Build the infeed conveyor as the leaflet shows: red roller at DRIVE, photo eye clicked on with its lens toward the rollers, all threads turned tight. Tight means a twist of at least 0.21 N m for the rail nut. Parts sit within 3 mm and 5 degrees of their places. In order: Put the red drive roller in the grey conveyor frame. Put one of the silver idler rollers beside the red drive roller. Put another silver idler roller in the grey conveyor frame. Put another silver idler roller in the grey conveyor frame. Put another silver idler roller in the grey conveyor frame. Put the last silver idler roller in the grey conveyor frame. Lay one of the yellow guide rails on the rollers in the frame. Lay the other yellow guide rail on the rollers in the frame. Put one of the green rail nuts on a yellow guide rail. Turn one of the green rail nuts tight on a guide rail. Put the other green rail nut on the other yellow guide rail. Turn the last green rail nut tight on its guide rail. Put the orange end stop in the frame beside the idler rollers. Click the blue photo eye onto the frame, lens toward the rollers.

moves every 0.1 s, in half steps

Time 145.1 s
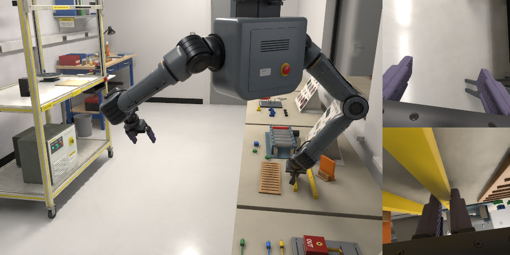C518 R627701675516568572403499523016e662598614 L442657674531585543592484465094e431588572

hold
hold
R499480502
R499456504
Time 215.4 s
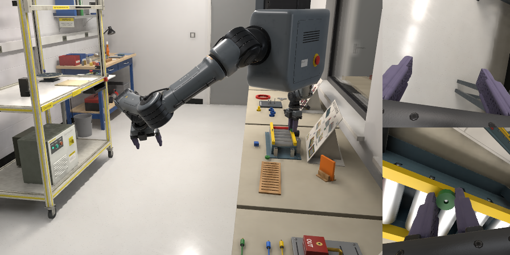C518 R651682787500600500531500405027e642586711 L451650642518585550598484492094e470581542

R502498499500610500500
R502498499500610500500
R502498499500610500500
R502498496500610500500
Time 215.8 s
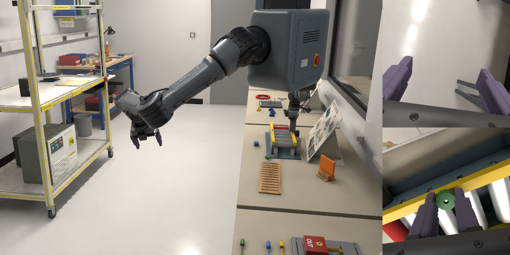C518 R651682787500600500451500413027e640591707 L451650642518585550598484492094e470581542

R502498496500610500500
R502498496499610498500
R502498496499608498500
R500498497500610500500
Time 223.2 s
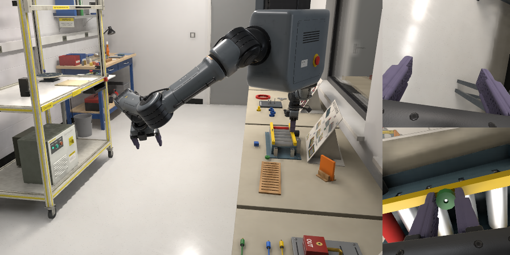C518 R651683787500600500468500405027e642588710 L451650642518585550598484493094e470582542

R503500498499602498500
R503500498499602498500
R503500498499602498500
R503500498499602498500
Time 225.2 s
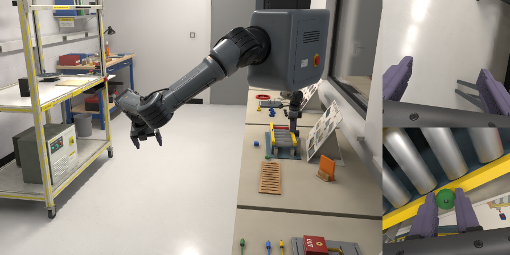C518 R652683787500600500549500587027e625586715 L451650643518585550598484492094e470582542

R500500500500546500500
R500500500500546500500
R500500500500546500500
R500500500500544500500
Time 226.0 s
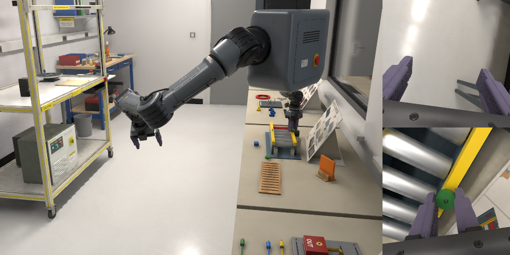C518 R651683787500600500589500546027e627581719 L451650642518585550598484492094e470582542

R500498500500504500500
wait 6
R498496501
R498496501500504500500
R500496503500518500500
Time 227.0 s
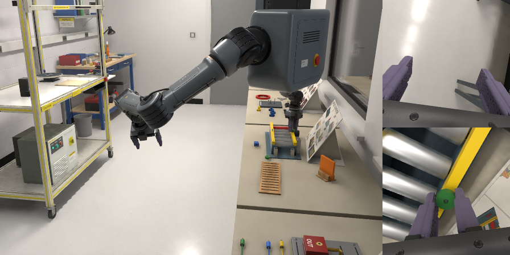C518 R651683787500600500589500545027e627581719 L451650642518585550598484492094e470582542

R500496503500532500500e496504498
R498496501500526500500
hold
hold
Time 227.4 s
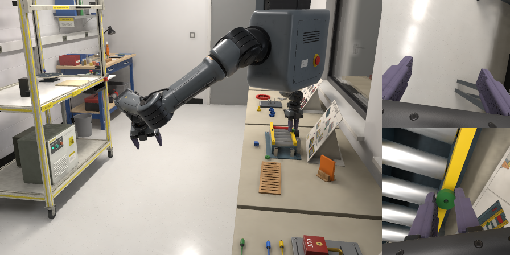C518 R651683787500600500595500531027e626582718 L451650642518585550598484492094e470582542

R498496501500502500513
hold
hold
hold
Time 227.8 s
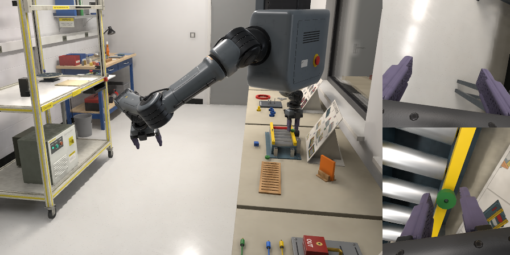C518 R651682787500600500595500530040e626581718 L451650642518585550598484492094e470582542

R500498500
R500484500
R501466502
R500456500
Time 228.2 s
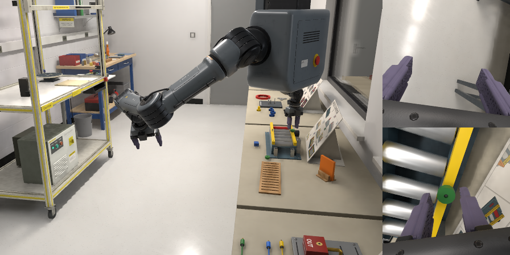C518 R651678787500600500595500530040e624582718 L451650642518585550598484492094e470582542

R499454498
R499464498
R500476500
R500488500
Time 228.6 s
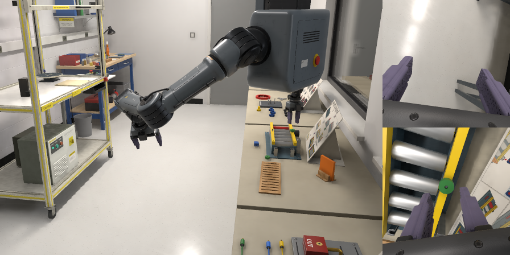C518 R651670787500600500595500530040e620583718 L451650642518585550598484492094e470582542

hold
hold
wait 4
R502502499
hold
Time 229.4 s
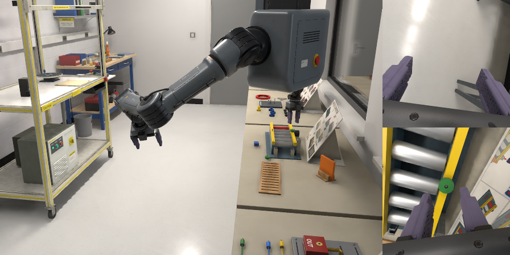C518 R651670787500600500595500530040e620583718 L451650642518585550598484492094e470582542

R500500500
hold
R503500500
R510498500500498497500
R523492501500494490500e501510492
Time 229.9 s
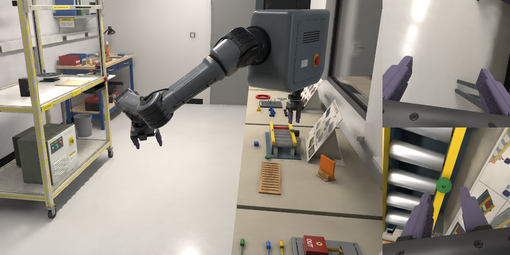C518 R653669787502600500595498531040e621583718 L451650642518585550598484492094e470582542

R536488501501490484500e503516488
R547484501501488477500e505516486
R558474505502484472500e508520484
R563464509501478467500e510524480
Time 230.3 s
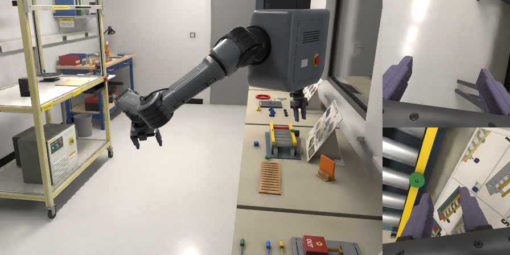C518 R664665788520598502589481541040e622587715 L451650642518585550598484492094e470581542

R561458513502474462500e512526476
R553450519501470457500e513530471
R541444522500462456500e518532467
R523442525499456454500e522534462
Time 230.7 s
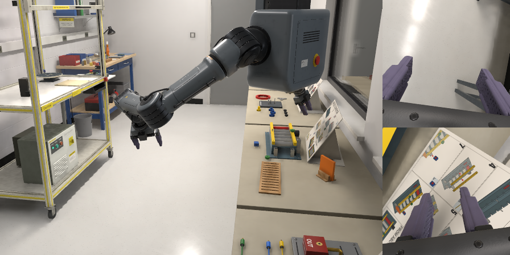C518 R675653792549586512565455561040e625593709 L451650642518585550598484492094e470582542

R500444527498452452500e524534458
R472454525497446451500e528536453
R445468520493442453500e531536448
R420488506490438455500e535534445
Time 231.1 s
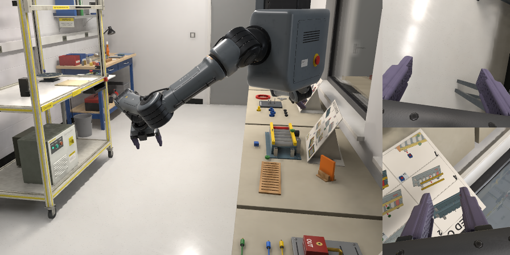C518 R669644797566569531523443579040e631601699 L451650642518585550598484492094e470581542

R399510489485436459500e538530443
R382532466483436463500e541526441
R376552444481436467500e542524438
R376568420477436472500e543518437
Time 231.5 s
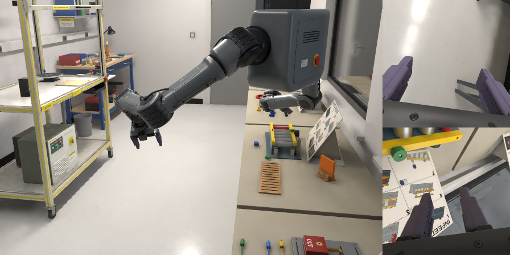C518 R640652788560555558461457581040e640607686 L451650642518585550598484492094e470582542

R381578396474438477500e543512437
R390582377472442481500e544508438
R402582364471444484500e544504441
R414572357472444485500e546498444
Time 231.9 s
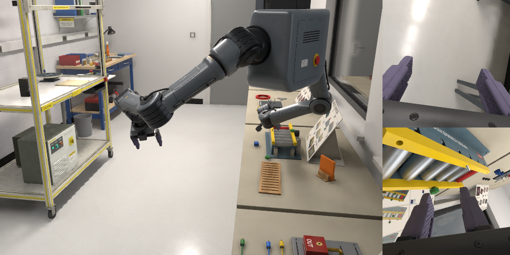C518 R617669760540561569424481562040e649608673 L451650642518585550598484492094e470581542

R429556361475446486500e548492451
R444540375479448485500e548486461
R457524396485452489500
R466514416487460492500
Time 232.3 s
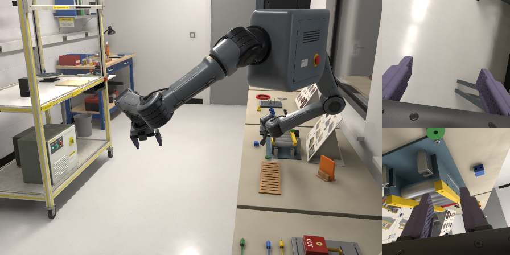C518 R606677734520568571405496530040e659606664 L451650642518585550598484492094e470581542

R475508434490468493500
R483504456492478496500
R491502474496488498500
hold
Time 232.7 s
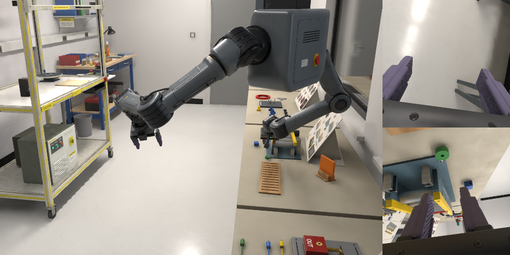C518 R603678725512571570401500517040e664603661 L451650642518585550598484492094e470581542

hold
R498500501
hold
R500502500500500500506
R500514500
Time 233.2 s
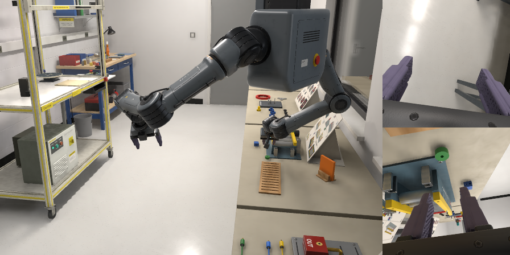C518 R603678725512571570401500517040e664604661 L451650642518585550598484492094e470581542

R500528500
R499540498
R499544498
R499536498
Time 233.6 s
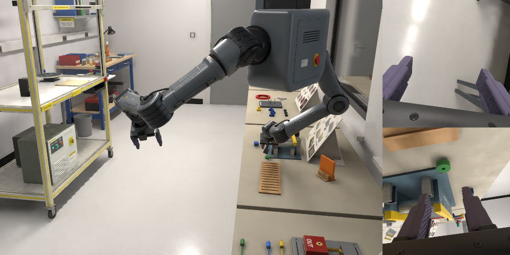C518 R603686725512570570401500517046e661606660 L451650642518585550598484493094e470581542

R500524500
R500510500500498503500
R500502500
R500500500500500500500
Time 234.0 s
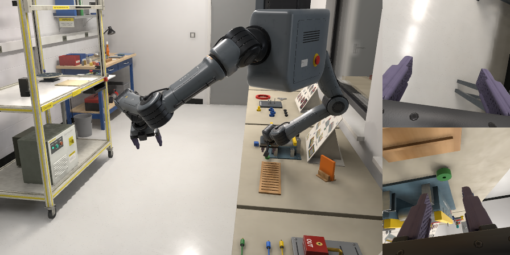C518 R603689725511571570401499516046e661606659 L451650642518585550598484492094e470581542

hold
hold
R504514509
R506528523
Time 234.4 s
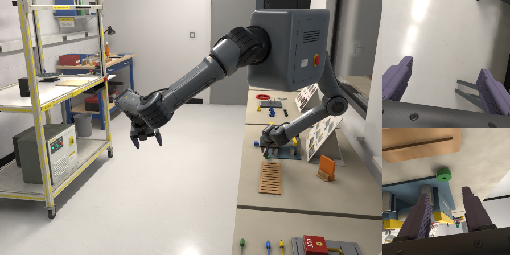C518 R603691726511571570401500516046e660606659 L451650642518585550598484492094e470581542

R505534528
R505534528
R505532524499500498500
R504524522
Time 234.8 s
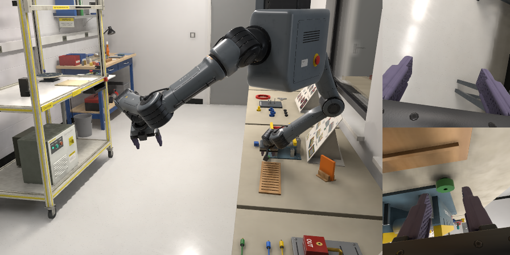C518 R604697731512571570401500516046e657608660 L451650642518585550598484492094e470581542

R503518518
R503514510
R501508504
hold
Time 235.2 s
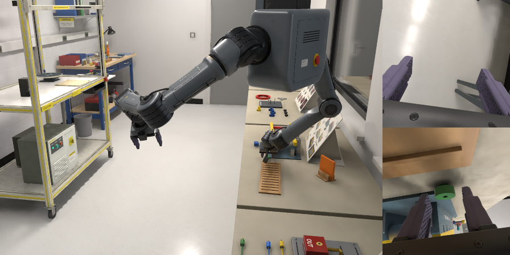C518 R604701734512571570401500516046e655609661 L451650642518585550598484492094e470581542

hold
R500500500500500500460
R500500500500500500460
R500500500500500500460
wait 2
R500500500500500500468
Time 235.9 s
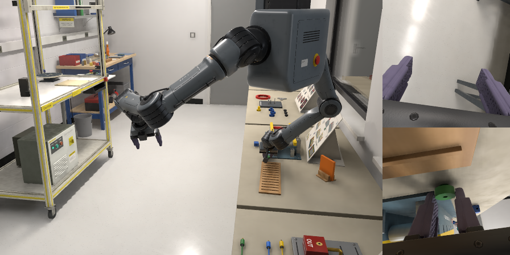C518 R604701734512571570401500516028e655609661 L451650642518585550598484492094e470581542

hold
hold
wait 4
R501476502e517490510
R502452503
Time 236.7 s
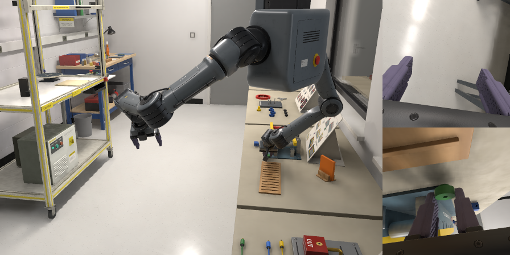C518 R604698734512571570401500516027e656608662 L451650642518585550598484493094e470581542

R505430514
R507416520
R508404529e544466527
R511400532e543462533
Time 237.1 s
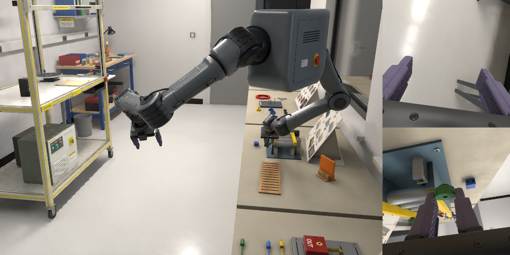C518 R606678739512571570401500516027e665602666 L451650642518585550598484492094e470581542

R510396535e539462531
R509398533e537462528
R509398533e534460527
R512396533e531462522
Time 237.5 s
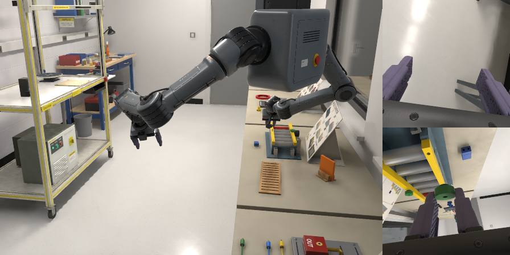C518 R608656746511571570401500516027e674593672 L451650642518585550598484492094e470581542

R514400539e525474504
R512408548e513500473
R517426569501500502500e476544433
R526450587e437578422
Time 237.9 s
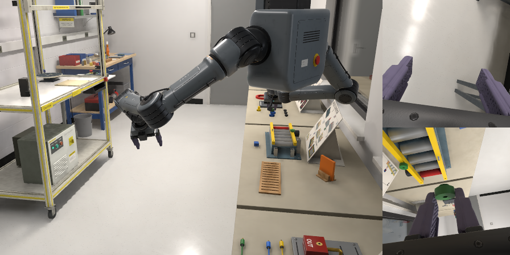C518 R612637759512571570401500516027e675594666 L451650642518585550598484492094e470581542

R532484595e411580448
R531512598e410562488
R528542591e430538516
R523568577e452520529
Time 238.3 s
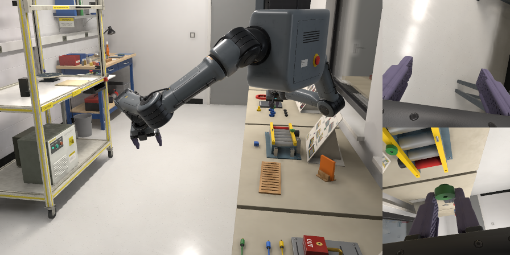C518 R618642779511571570401500516027e657608661 L451650642518585550598484493094e470582542

R518586563
R513596552
R511596546
R510592542
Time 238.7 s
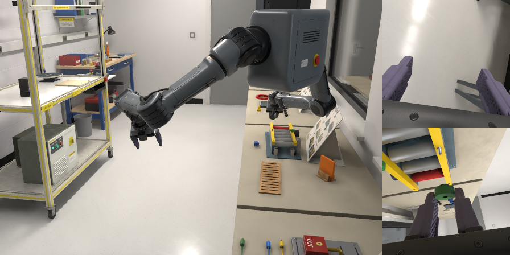C518 R622662791511571570401500516027e650610668 L451650642518585550598484493094e470582542

R506576533
R504562519500500500500
R501546509
R500530503
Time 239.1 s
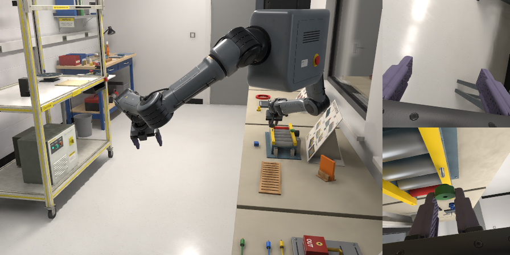C518 R622674794511571570401500516027e645610674 L451650642518585550598484493094e470582542

R500514500
R500504500
hold
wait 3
R500502500498500501500
